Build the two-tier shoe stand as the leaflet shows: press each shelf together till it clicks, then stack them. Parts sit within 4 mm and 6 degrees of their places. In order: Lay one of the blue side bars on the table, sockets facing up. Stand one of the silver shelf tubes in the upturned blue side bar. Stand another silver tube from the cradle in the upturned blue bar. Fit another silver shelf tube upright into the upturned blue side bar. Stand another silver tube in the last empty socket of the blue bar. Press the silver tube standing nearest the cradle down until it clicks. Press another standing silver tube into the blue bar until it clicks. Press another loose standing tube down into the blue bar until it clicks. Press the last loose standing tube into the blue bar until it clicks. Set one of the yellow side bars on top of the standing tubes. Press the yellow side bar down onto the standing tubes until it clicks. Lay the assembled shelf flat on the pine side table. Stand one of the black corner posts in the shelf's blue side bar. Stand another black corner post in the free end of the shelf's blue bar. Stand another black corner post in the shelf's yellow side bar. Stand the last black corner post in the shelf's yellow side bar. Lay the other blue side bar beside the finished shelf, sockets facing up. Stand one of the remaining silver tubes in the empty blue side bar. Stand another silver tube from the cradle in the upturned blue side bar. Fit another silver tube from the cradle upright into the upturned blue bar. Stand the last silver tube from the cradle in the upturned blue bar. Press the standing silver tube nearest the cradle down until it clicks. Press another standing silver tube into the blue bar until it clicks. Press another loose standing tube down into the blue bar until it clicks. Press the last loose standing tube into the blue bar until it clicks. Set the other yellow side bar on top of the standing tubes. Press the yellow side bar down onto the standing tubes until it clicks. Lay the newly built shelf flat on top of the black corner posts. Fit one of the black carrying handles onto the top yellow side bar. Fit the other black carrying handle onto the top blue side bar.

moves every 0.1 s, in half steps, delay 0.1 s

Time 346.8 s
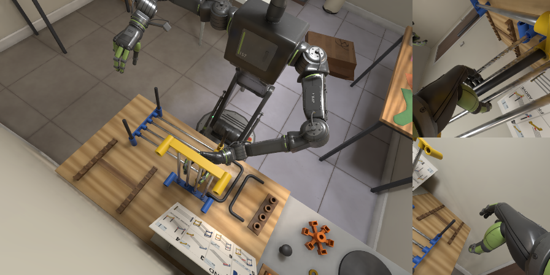C563 R443662404477590464465458416082t515499625i524595626m506595626r490540566l478539559e465648516 L512709311446500416584500446055t515490625i521420626m504420626r488420622l473421610e619661340

Lt502472495i500514498m500507498r500503500
Lm500507499r500504499
Lt502471494i500518497m500511498l500503500
hold
hold
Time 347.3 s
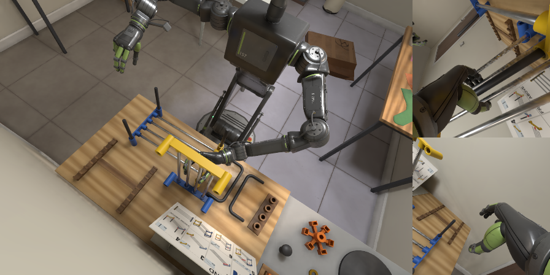C563 R443662404477590464465458416082t515499625i524595626m506595626r490540566l478539559e465648516 L512708311446500416584500446052t515487624i521421625m504421625r488420621l473425609e620661340

Li499517497l500501500
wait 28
Lt501471494
hold
hold
hold
hold
hold
hold
hold
hold
hold
hold
hold
Li500513498l503498500
Ll502489499
hold
Ll500490498
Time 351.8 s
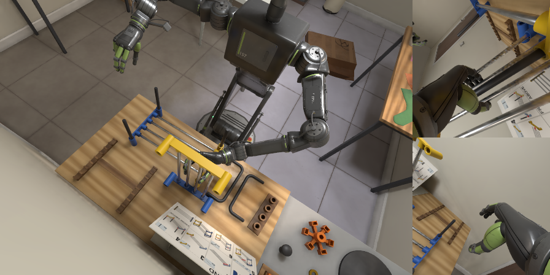C563 R443662404477590464465458416082t515499625i524595626m506595626r490540566l478539559e465648516 L512709311446500416584500446052t515487624i521421625m504421625r488420621l474418609e619661340

Ll499490498
Ll498490497
Ll498490497
Ll498490496
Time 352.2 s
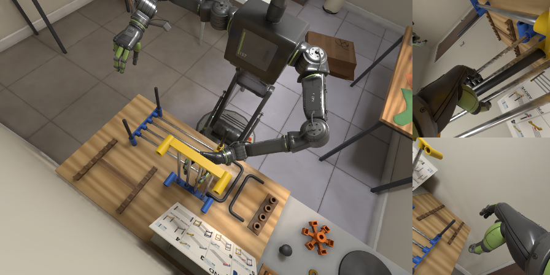C563 R443662404477590464465458416082t515499625i524595626m506595626r490540566l478539559e465648516 L512709311446500416584500446052t515487624i521421625m504421625r488420621l473406606e619661340

Ll498491496
Ll498491495
Ll498492495
hold
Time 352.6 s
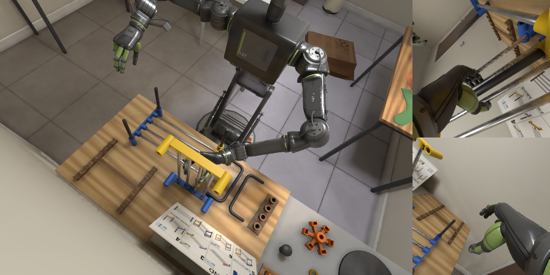C563 R443662404477590464465458416082t515499625i524595626m506595626r490540566l478539559e465648516 L512709311446500416584500446052t515487624i521421625m504421625r488420621l470393601e619661340

L503494500t502471494l499496498
L503480500501500501500
L502462496503500503500i499514498
R504496502 L501450480508494512500t500471494i499512498
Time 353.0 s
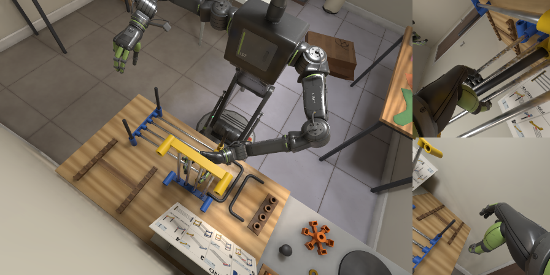C563 R443662404477590464465458416082t515499625i524595626m506595626r490540566l478539559e465648516 L512706311446501416584501446052t517487624i521421625m504421625r488420621l469389598e620660340

L500452462515488519500t498472494
L500454453521484522500t498472494e494496500
L499454455523484525500t497472494i500513498e489496500
L494456467523484525500
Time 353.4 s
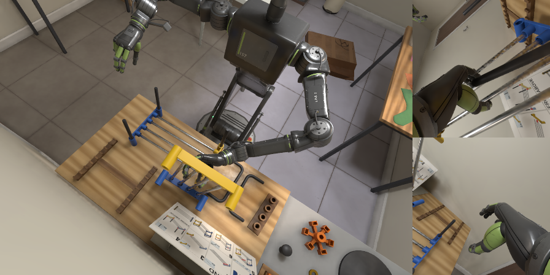C563 R443661404477590464465458416082t515499625i524595626m506595626r490540566l478539559e465648516 L512697302454505412587518455052t517487624i520420625m504421625r487420621l469390598e621658340

L492462480526482522500t497472494r501503500
L492464491526482522500
L490468498525484521500
L490470504526484519500
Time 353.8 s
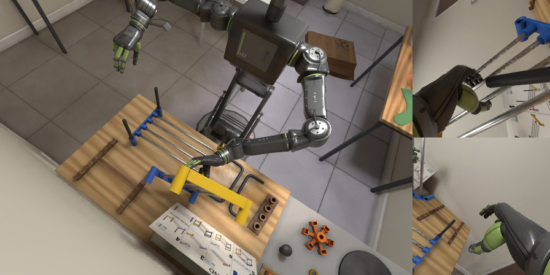C563 R443661404477590464465458416082t515499625i524595626m506595626r490540566l478539559e465648516 L510690298464516408587540472052t516487624i521420625m504420625r488420622l469390598e618658340

L490470504528482521500
L490470504528482521500e476494503
L490472507526484519500t498472494e473492503
L490472512528484518500
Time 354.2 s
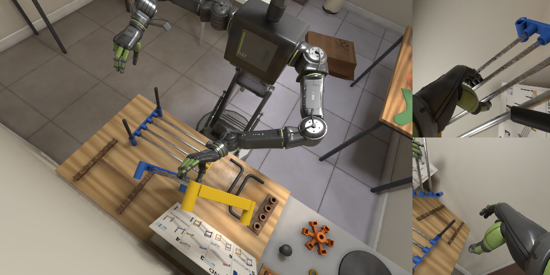C563 R443661404477590464465458416082t515499625i524595626m506595626r490540566l478539559e465648516 L507685298472530409582557494052t516487624i521420625m504420625r488420622l469390598e614658341

L490476518529484516500
L491476522531484515500
L491480525531484512500
L491482528532484511500i500513499
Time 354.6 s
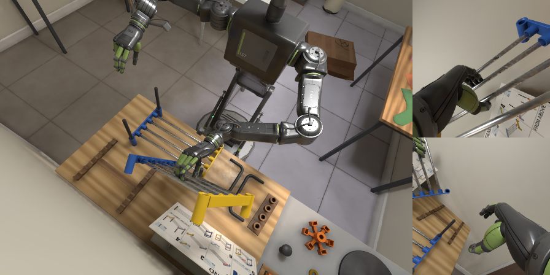C563 R443661404477590464465458416082t515499625i524595626m506595626r490540566l478539559e465648516 L505682302479548415574564518052t515487624i521421625m504421625r488420622l469390598e609657341

L491484528532484511500e469490508
L491484531532484511500e467490509
L490484534534486510500e467490509
L492488541534486507500e469494510
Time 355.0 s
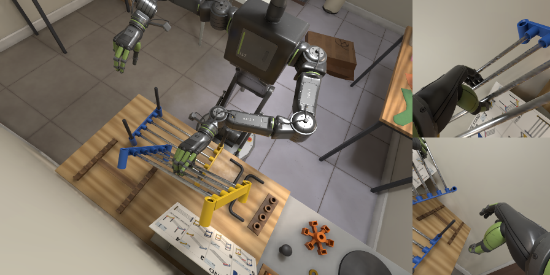C563 R443661404477590464465458416082t515499625i524595626m506595626r490540566l478539559e465648516 L502680309484566427566563542052t515487624i521421626m504420625r488420622l469390598e603655343

L491488546535488505500e464492512
L490486553535488503500e466490513
L491490555535488500500e464490514
L490490559535490500500
